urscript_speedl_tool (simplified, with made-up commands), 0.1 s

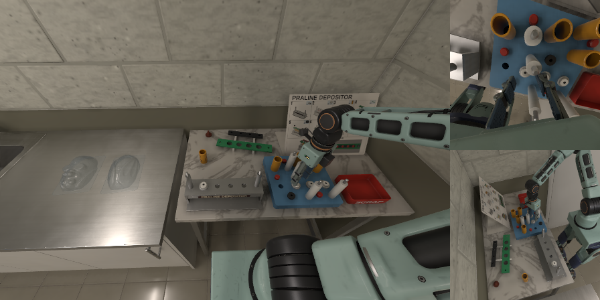R 298 548 359, 0 100 -1, 85 0 53, 50. Base. Camera 647, 0 74 68, 100 0 0

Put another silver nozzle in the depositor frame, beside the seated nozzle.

speedl(in_tool([0.003, 0.004, 0.039, 0.00, 0.00, 0.00]), a=5)
rq_move(162)
set_base([0.000, 0.000, 0.00])
